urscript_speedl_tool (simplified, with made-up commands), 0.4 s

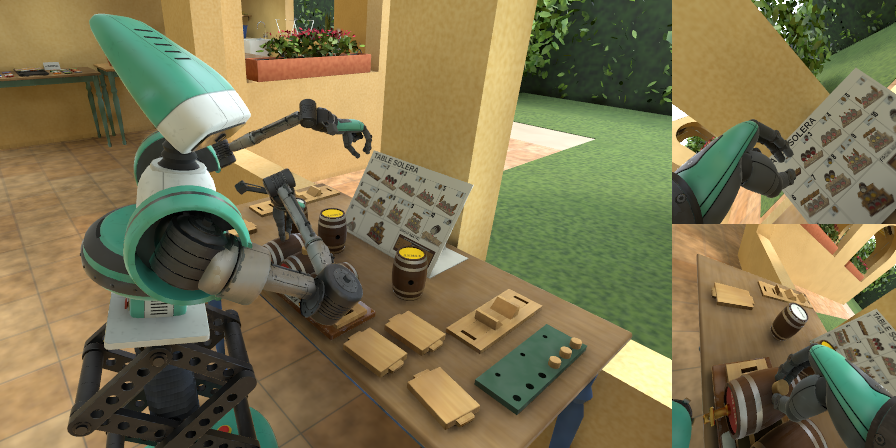R -136 570 1088, -1 100 1, 10 0 100, 17, tips 15 31 124, 24 62 125, 6 63 125, -10 43 56, -22 42 51. L 87 395 1313, 35 90 27, -83 43 -36, 16, tips 15 -31 124, 24 -62 125, 6 -62 125, -10 -40 66, -21 -39 60. Base. Camera 712, 1 44 90, 100 -2 0

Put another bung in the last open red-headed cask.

right: speedl(in_tool([0.000, 0.000, 0.000, 0.00, 0.00, 0.00]), a=5)
right: rq_move(172)
right: set_thumb([0.000, -0.029, 0.003])
right: set_index([0.001, 0.024, 0.002])
right: set_middle([0.000, 0.028, 0.001])
right: set_ring([0.001, -0.002, 0.004])
right: set_little([-0.002, 0.001, 0.003])
left: speedl(in_tool([0.000, 0.000, 0.000, 0.00, 0.00, 0.00]), a=5)
left: rq_move(214)
left: set_thumb([0.000, 0.000, 0.000])
left: set_index([0.000, 0.000, 0.000])
left: set_middle([0.000, 0.000, 0.000])
left: set_ring([0.000, 0.000, 0.000])
left: set_little([0.000, 0.000, 0.000])
set_base([0.000, 0.000, 0.000])
